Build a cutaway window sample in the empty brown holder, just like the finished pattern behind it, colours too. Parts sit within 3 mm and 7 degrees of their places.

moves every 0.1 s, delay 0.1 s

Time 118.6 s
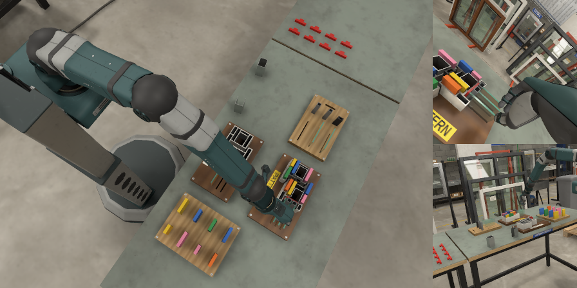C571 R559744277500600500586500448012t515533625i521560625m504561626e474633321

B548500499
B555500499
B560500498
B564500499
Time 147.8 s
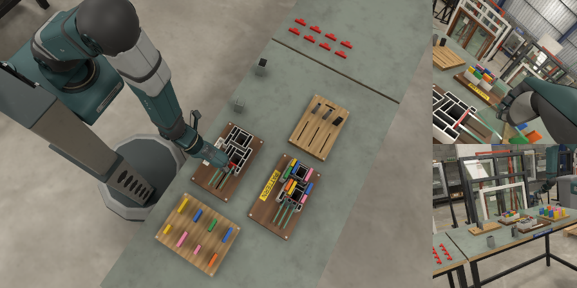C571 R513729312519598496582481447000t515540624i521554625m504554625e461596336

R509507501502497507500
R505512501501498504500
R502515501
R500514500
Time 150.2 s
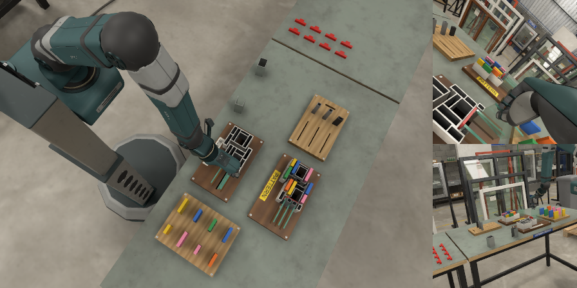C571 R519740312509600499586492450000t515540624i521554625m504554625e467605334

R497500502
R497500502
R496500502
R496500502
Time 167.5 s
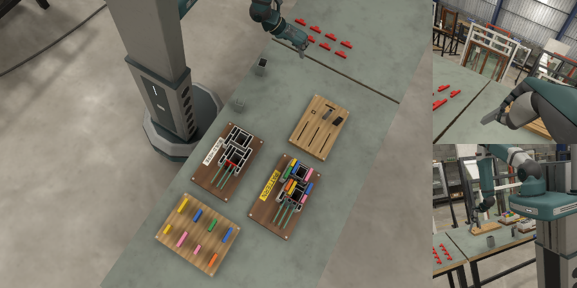C571 R589732434541590513576474441002t515535624i516560625m507545563e533606444

B490500500
B482500500
B474500500
B467500500
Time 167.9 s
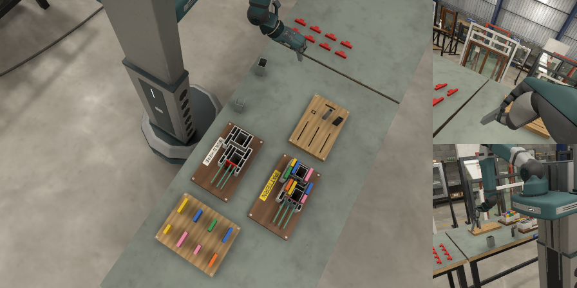C571 R585732427541590513576474441002t515535624i516560625m507545563e529606437

B461500501
B455500501
B450500501
B444500500
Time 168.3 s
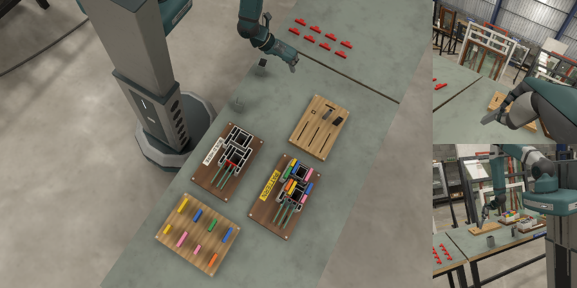C571 R576732414541590513576474441002t515535624i516560625m507545563e522606426

B440500500
B436500501
B433500501
B431500501
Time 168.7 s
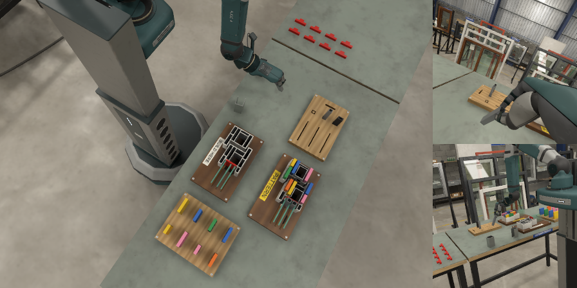C571 R560732388541590513576474441002t515535624i516560625m507545563e504606398

B430500500
B429500500
B429500501
B430500501
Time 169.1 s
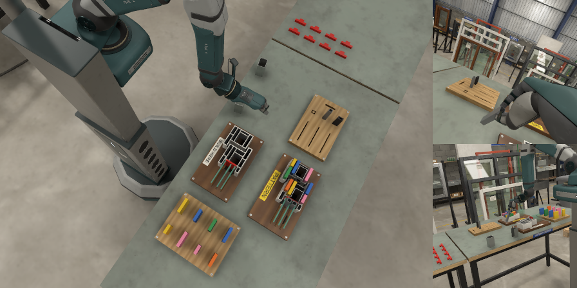C571 R545732365541590514576474441002t515535624i516560625m507545563e492606378

B432500501
B435500501
B438500500
B442500500
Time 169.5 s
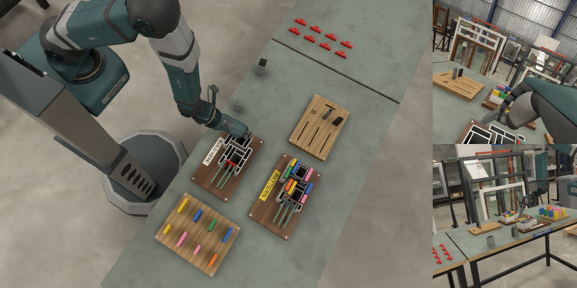C571 R528732337541590514577474441002t515535624i516560625m507545563e473606347

B447500500
B452500501
B458500501
B464500500
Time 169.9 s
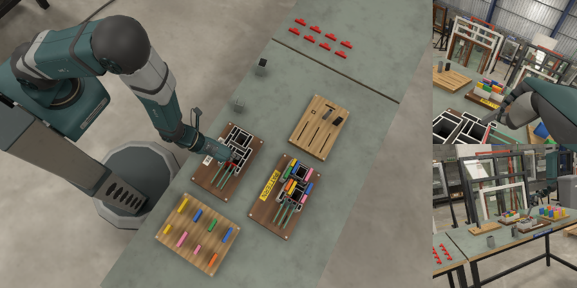C571 R518732321541590514577474441002t515535624i516560625m507545563e464606333

B471500500
B479500500
B486500500
B493500500
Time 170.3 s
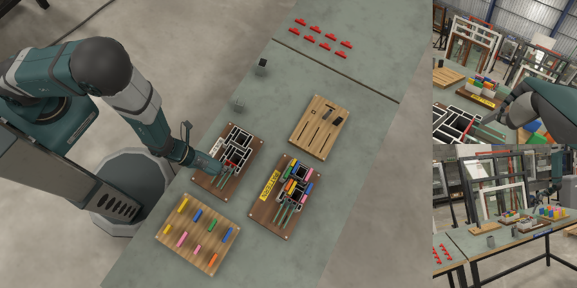C571 R512732311541590514577474441002t515535624i516560625m507545563e457606321

hold
hold
hold
hold
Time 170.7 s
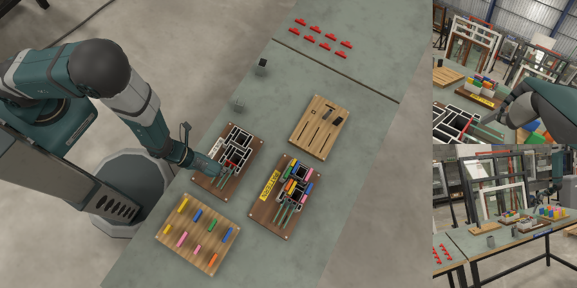C571 R511732310541590514577474441002t515535624i516560625m507545563e456606320

R500505501501501497500
R501510503501501495500
R501510503
R500508501
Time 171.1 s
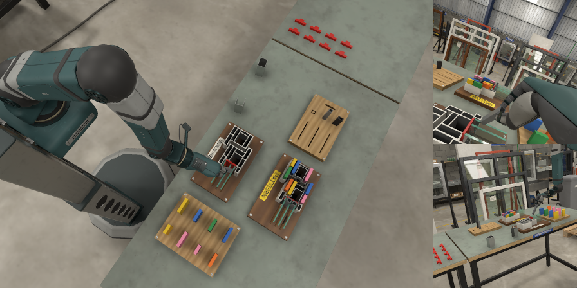C571 R512735311545588514575472440002t515535624i516560625m507545563e458609320

R499505500
R499502500
R499501501
R498501501501500499500
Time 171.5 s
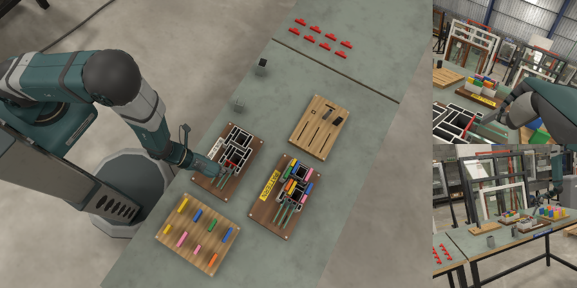C571 R512737311545588514575471440002t515535624i516560625m507545563e460612319

R498501501
R497500501
R497500502
R498500501500500501500
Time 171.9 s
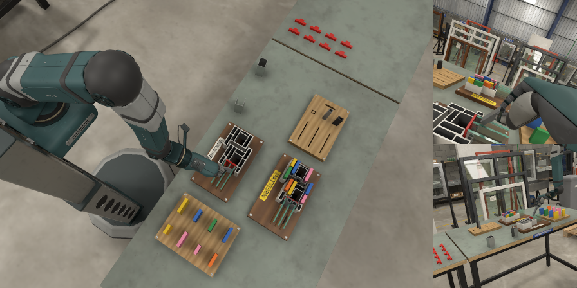C571 R511737312546588515575471440002t515535624i516560625m507545563e460612319

R503500500500499505500
R508498500499497509500
R510497500499496511500
R510498500500497512500
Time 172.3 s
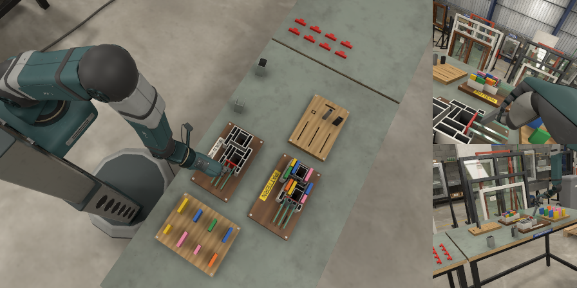C571 R512737312537592515579478442002t515535624i516560625m507545563e458609320

R510499499500497511500
R510500499500497510500
R509502499501498509500
R507503499501498508500
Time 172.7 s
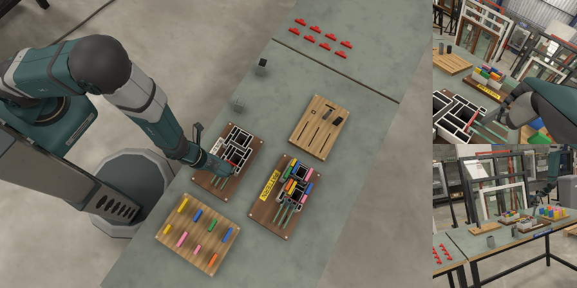C571 R516737311521596517584491446002t515535624i516560625m507545563e456605322

R504501499
hold
R500500500500500500500
R500500500
R501501500
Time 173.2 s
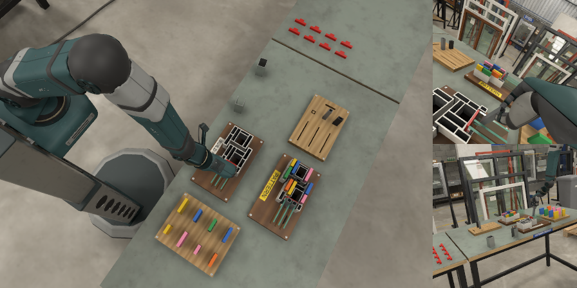C571 R517738311516597518585496447002t515535624i516560625m507545563e456605322

R502505502
R502511504501500500500
R503513504
R503513504501500499500
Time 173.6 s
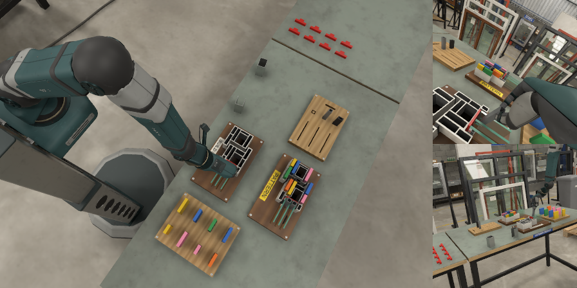C571 R518740312516597518585496447002t515535624i516560625m507545563e457607322

R502514504
R502514503
R501513502t502513496
R501512502
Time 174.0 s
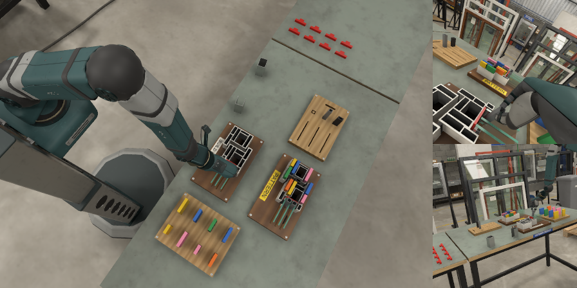C571 R519746314516597519585496447002t515535624i516560625m507545563e461613322

R501508501
hold
R499501500
R499501499
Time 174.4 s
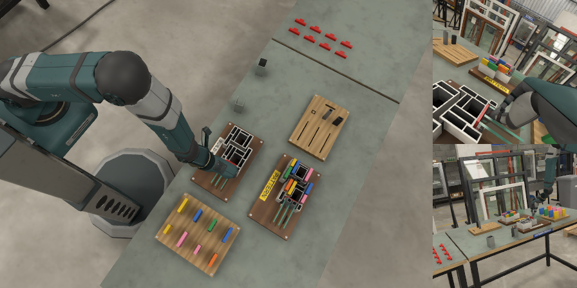C571 R519750314516597519585496447002t515535624i516560625m507545563e463616322

R499500498
R499500498
hold
R499500499
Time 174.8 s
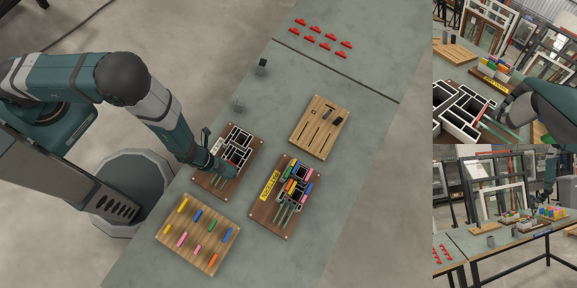C571 R519750314516597519585496447002t515535624i516560625m507545563e463616321

R499500499
R499501499
R500502500
R501503501
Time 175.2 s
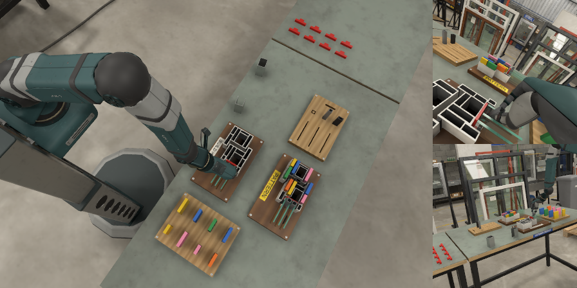C571 R519750313516597519584496447002t516535624i516560625m507545563e463616321

hold
hold
hold
R502500504501500500500
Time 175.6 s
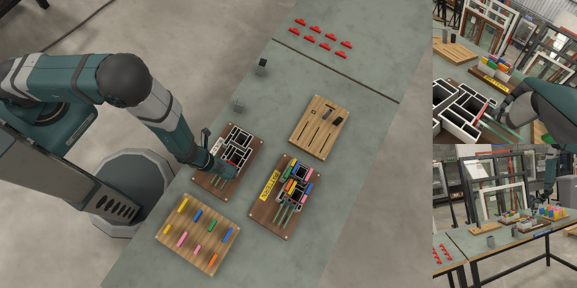C571 R519751313516597519585496447002t516535624i516560625m507545563e463617321

R504501508
R505502509501500499500
R505503508501500499500
R504503507501500499500
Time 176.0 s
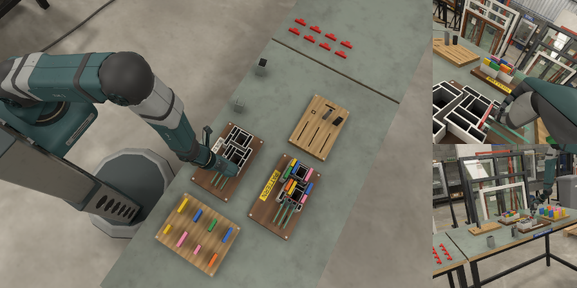C571 R521752316517596521585496447002t515535624i516560625m507545563e464618323

R503503506501500499500
R502502504
hold
hold
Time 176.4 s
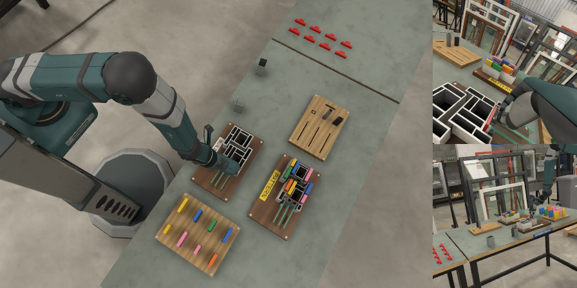C571 R522753318518596522585496447002t515535624i516560625m507545563e465619324

Rt501511497i502489496
Rt500504499i500496499
Rt500499500i500501500
Rt500497500i500503500
Rt500496500i500504500
hold
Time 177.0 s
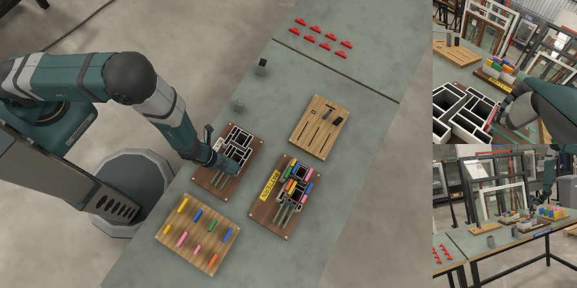C571 R522753318518596522585496447006t515533624i516562625m507545563e465619324

Rt500497500i500501500m500500502
Rm500498504
R500498500i499500500m500497506
R500492500t500499500m500499506
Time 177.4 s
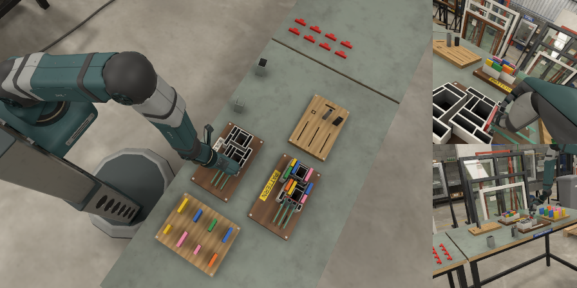C571 R522753318518596522585496447009t515529624i516564625m507544566e465619324

R500484499
R502477495m500500503
R504475488499501501500m499500502
R509484473497501502500m499500502
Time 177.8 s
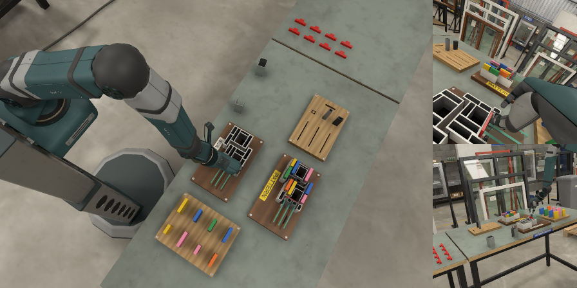C571 R523745317518596521584496447010t515529624i515565625m507543571e462614324

R514495459495501503500m500500502
R517500453495501503500m500501502
R516501452495501504500
R515501451495501504500m500501501
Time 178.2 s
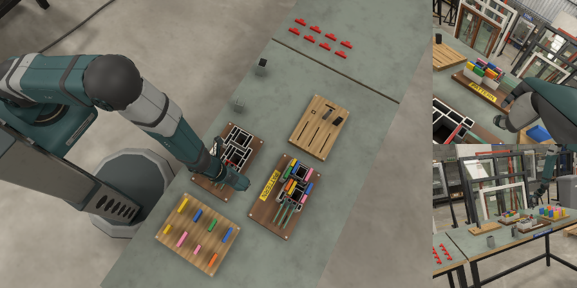C571 R529743299514598515584496445010t515529624i515565625m506543573e460613318

R515500450495500503500
R515501450495500503500
R516501451495499504500
R516500451495499504500
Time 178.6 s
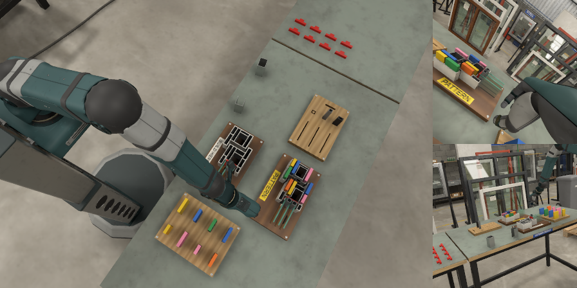C571 R535743278508599508584498446010t515529624i515565625m507544574e459619309

R515500450495499504500
R515501451496499504500
R514501455496498503500
R508500472497499502500
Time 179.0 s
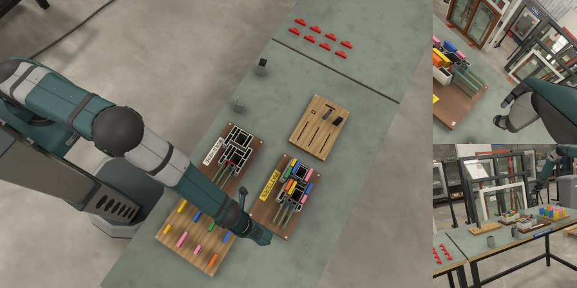C571 R542744256501600502585500447010t515529624i515565625m507544574e459629300

R502499490
hold
hold
hold
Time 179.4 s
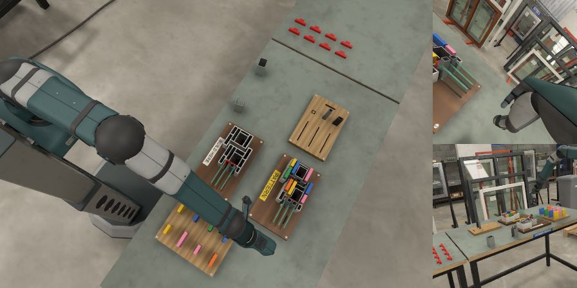C571 R543744252500600500585500448010t515529624i515565625m507544574e459634298

B504500500
B510500500
B518500500
B526500500
